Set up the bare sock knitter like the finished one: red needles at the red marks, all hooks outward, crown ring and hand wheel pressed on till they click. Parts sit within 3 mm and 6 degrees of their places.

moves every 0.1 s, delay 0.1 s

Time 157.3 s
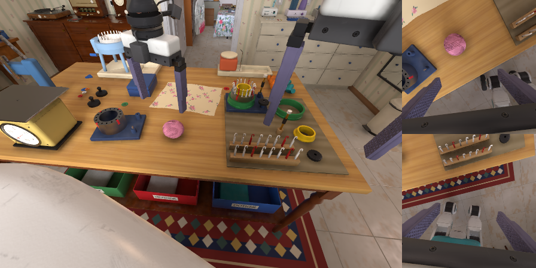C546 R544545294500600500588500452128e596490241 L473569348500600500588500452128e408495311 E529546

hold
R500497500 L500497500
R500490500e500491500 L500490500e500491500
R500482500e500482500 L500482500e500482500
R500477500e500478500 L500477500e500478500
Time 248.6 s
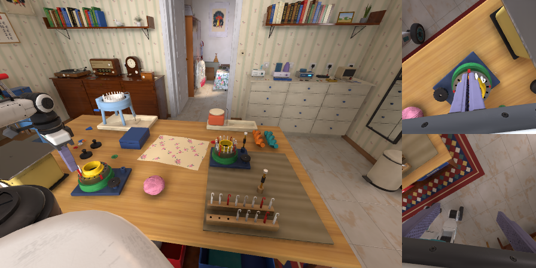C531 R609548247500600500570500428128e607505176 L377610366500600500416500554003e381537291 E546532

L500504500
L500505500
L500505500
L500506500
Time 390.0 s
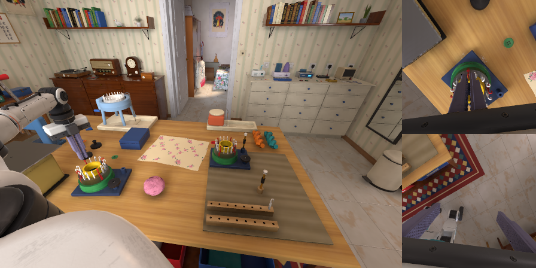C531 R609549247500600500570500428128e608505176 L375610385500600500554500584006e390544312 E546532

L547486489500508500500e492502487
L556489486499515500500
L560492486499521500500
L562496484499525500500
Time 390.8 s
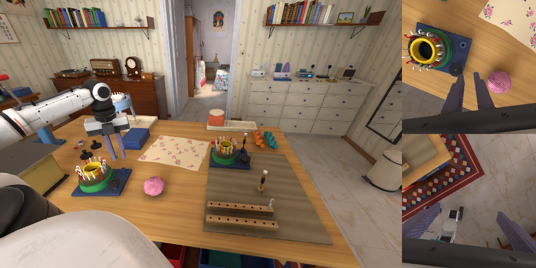C531 R609549247500600500570500428128e608505176 L423602373499600501592501539022e387544307 E546532

L563499485499529499500e514498521
L563499485499529499500
L563499486499529499500
L562500485499529499500
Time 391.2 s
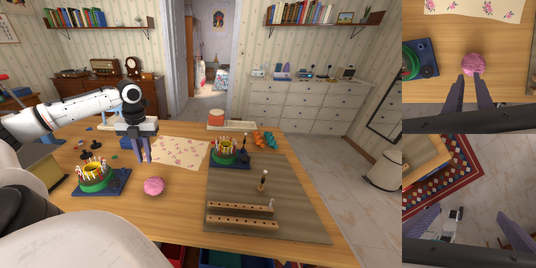C531 R609549247500600500570500428128e608505176 L451601367499600500600501495022e394543317 E546532

L562500485500529499500
L561500485500529499500
L562500486500529499500
L562501486500529499500
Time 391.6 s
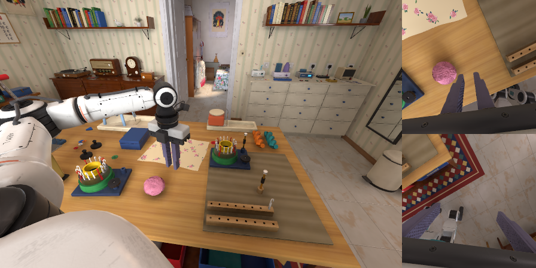C531 R609549247500600500570500428128e608505176 L478601360500600500588501452022e407540330 E546532

L562502485499529500500e548492526
L562502485499529500500e552492523
L562502486500529499500e552493518
L561503485500529499500
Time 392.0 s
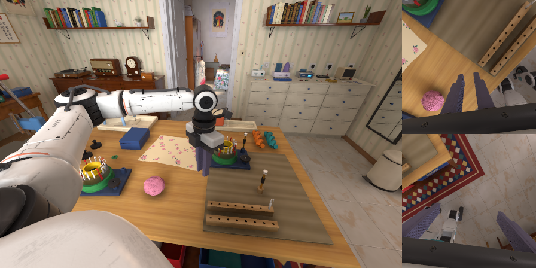C531 R609549247500600500570500428128e608505176 L506602354499600500558500419022e429536342 E546532

L561504485500529499500
L562506486500528499500
L562507486501527499500
L561509485501525499500
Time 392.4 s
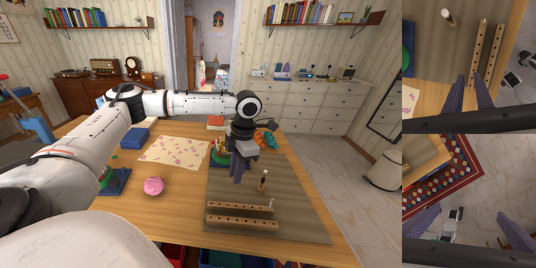C531 R609549247500600500570500428128e608505176 L533604348499600499518500402022e455536346 E546532

L560512486500520499500e558503489
Re500500500 L555517488500513499500
L547519490501507499500
L532520493501503499500
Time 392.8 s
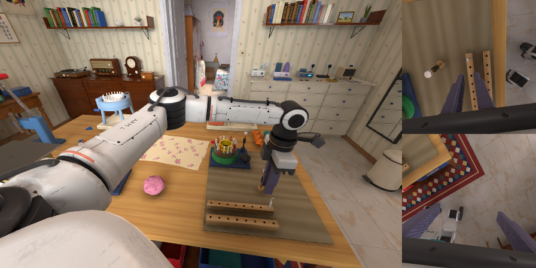C531 R609549248500600500570500428128e607505176 L558610341499600499491499400022e481537342 E546532

L516520497
L506514500
hold
hold
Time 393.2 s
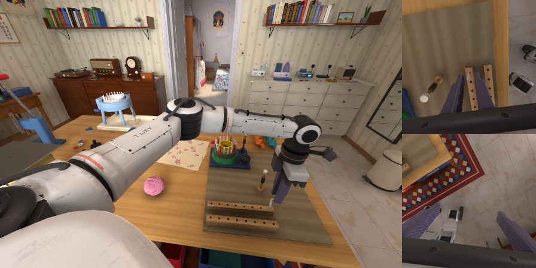C531 R609549247500600500570500428128e608505176 L565617340500600500490500401022e490541338 E546532

hold
hold
L500511501
L500522501
L500526500
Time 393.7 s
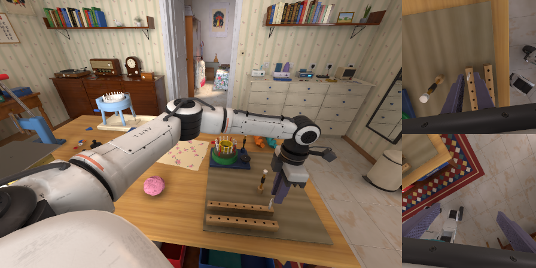C531 R609549247500600500570500428128e608505176 L565619340500600500490500401022e490542338 E546532

L500523500
L500514499
hold
L500500500
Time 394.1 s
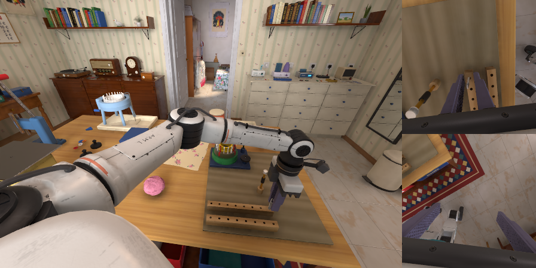C531 R609549247500600500570500428128e608505176 L565628340500600500490500401022e491547337 E546532

L500500501500500500478
hold
hold
hold
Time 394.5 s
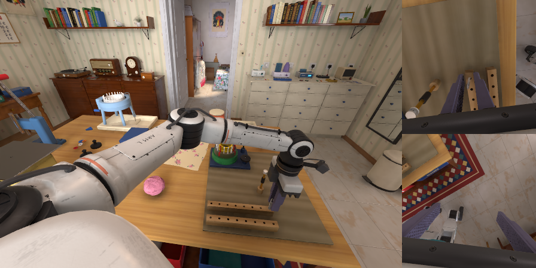C531 R609549247500600500570500428128e608505176 L565628340500600500490500401018e491547337 E546532

hold
hold
hold
hold
L500490500
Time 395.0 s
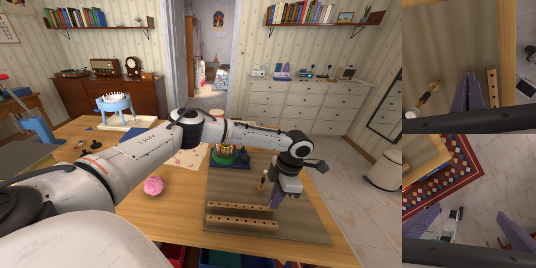C531 R609549247500600500570500428128e608505176 L565628340500600500490500401003e491547337 E546532

L500479500
L497469501
L491463501500499500500
L478463504500496500500
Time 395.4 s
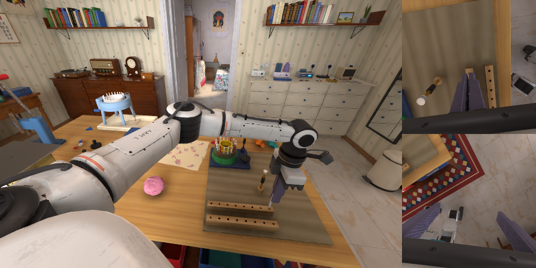C531 R609549247500600500570500428128e608505176 L564618340500600500490500400003e490544338 E546532

L464467508499491500500e464481514
L452472511499485500500e452484515
L443477512499478501500e446487512
L439482512499473501500
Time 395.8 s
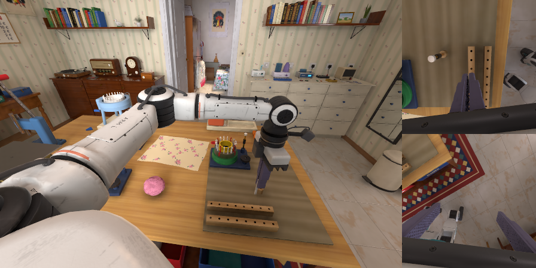C531 R609549247500600500570500428128e608505176 L547604344501600501508500400003e474536344 E546532

L438486512499469501500
L437488513499467501500
L437490513499467501500
L437492513499467501500e441501489
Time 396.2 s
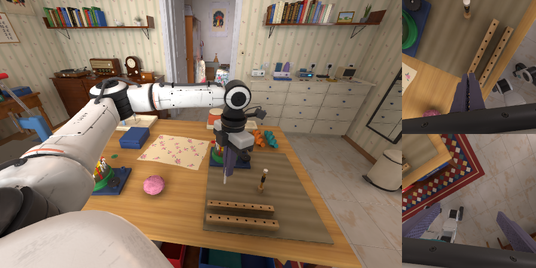C531 R609548247500600500570500428128e607505176 L519597349501600500552500415003e447533346 E546532

L436494514500467501500e443502484
L436495514500467501500e446506480
L436496513499468501500e449510476
L437496513499468501500e453509473
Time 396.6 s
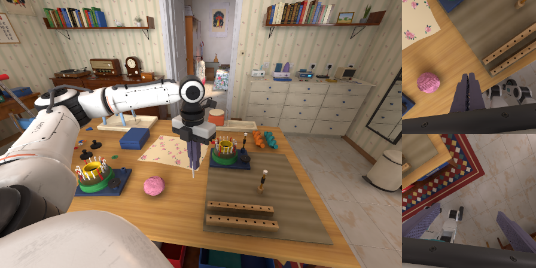C531 R609549247500600500570500428128e608505176 L492595355501600500587499450003e421536339 E546532

L437496513500468501500
L437497514500468501500
L437498514500468501500
L437498513500468501500e471511468
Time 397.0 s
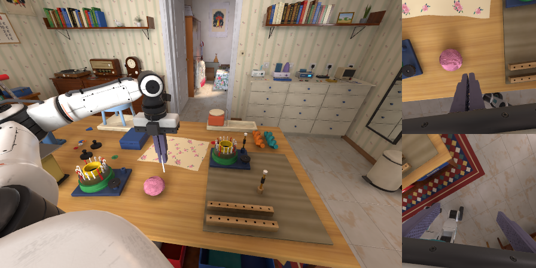C531 R609549247500600500570500428128e608505176 L464594361501600500600499497003e402540326 E546532

L437498513500468501500e477514471
L437499514500468501500e481510474
L437500513500468501500e484503476
L437500513500468501500e486496478
